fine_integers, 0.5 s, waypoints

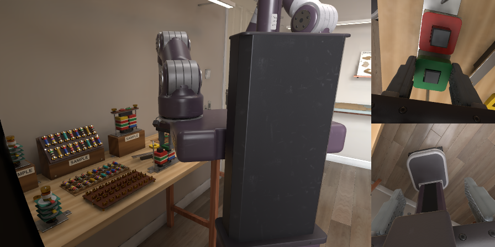R 335 -102 303, 0 0 -100, 0 -100 0, 94. L 481 208 100, 0 0 -100, 71 70 0, 51. Base. Camera -599 272 498, 96 -14 -26, -15 -99 0
33521,-10228,30293,31409,2,-24,9400,48100,20805,10036,-12094,-28947,-33,5121,0,0,0

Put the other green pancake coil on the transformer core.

33537,-10211,30286,31405,2,-23,9400,48127,20767,8299,-12101,-28958,-47,4119,-7,-4,0
